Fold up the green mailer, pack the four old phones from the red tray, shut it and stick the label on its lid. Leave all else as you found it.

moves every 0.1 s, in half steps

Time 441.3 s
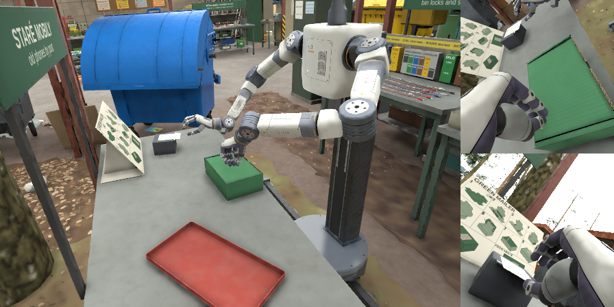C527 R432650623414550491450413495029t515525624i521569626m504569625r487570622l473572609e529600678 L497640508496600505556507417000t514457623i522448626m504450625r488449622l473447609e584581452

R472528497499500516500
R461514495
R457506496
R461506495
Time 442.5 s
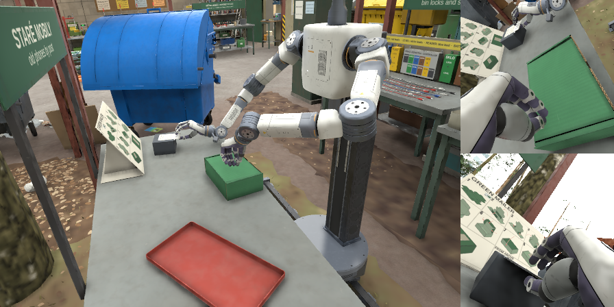C527 R421656622409541491459409496016t515531624i521561626m504562625r487562622l473565609e525607666 L497640508496600505556507417000t514457623i522448625m504450625r488449622l473447609e584581452

Rt500504500i500494500m500495500r500494500l500495500
Rt500504500i500494500m500495500r500494500l500495500
Rt500504500i500494500m500495500r500494500l500495500
Rt500504500i500494500m500495500r500494500l500495500
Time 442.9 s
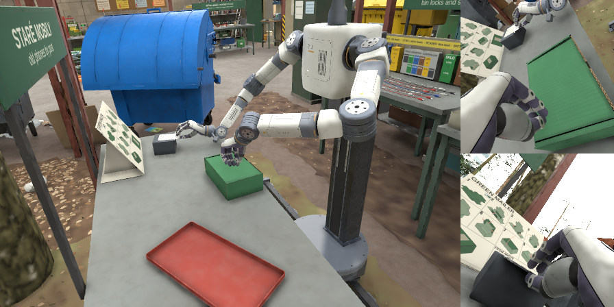C527 R421656622409541491459409496006t515535624i521555626m504556625r487556622l473559609e525607666 L497640508496600505556507417000t514457623i522448625m504450625r488449622l473447609e584581452

Rt500505500m500495500r500495500l500495500
Rt500505500m500495500l500495500
Rt500501500i499497499m500499500r500495500l500494500
Rt501513495i499490496m501498498l500494500
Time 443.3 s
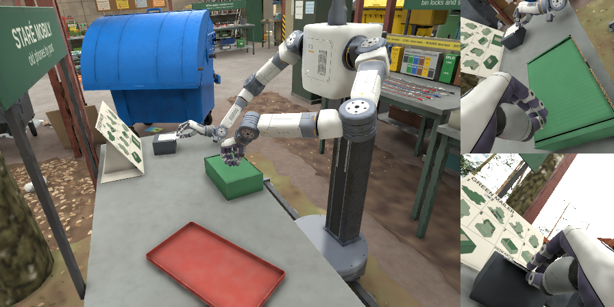C527 R422656622409541491459409496000t515537625i521552626m504552626r487550622l473552609e525607666 L497640508496600505556507417000t514457623i522448625m504450625r488449622l473447609e584581452

Rt503526488i498484493m501494496r501495498
Rt504534482i498481491m501492495r502494497
R502500501t504532483i498481491r502493497 L496500499
R515488501i499480490r501493497e502488520 L481502494
